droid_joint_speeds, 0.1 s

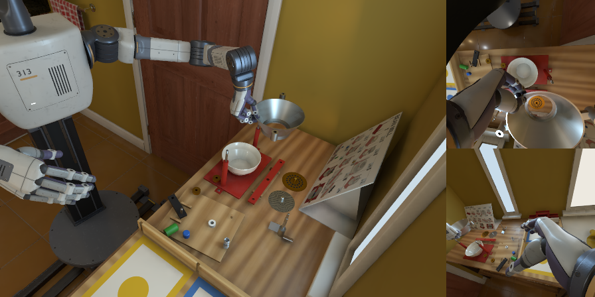R joints 59 42 -27 112 -102 73 -116, 543 -98 1227, -6 78 -62, 99 12 5, 96, tips 15 -12 123, 21 106 124, 4 106 125, -13 107 122, -28 104 102. L joints 69 62 -49 91 70 -108 -111, 558 478 1088, 50 54 -68, 44 51 74, 0, tips 15 -40 123, 23 -50 124, 6 -51 125, -10 -43 56, -22 -42 51. Torso joints 726. Base. Camera 1022 -182 1686, -48 54 -69, 69 72 8

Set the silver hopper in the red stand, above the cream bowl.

[-0.05, 0.01, 0.00, 0.03, -0.02, -0.03, 0.00, 0.00, 0.000, 0.000, 0.000, 0.000, 0.000, 0.000, 0.000, 0.000, 0.000, 0.000, 0.000, 0.000, 0.000, 0.000, 0.000, -0.21, 0.26, 0.10, 0.73, 0.45, 0.11, -0.13, 1.00, 0.000, 0.000, 0.000, 0.000, 0.000, 0.000, 0.000, 0.000, 0.000, 0.000, 0.000, 0.000, 0.000, 0.000, 0.000, 0.020, 0.000, 0.000, 0.00]
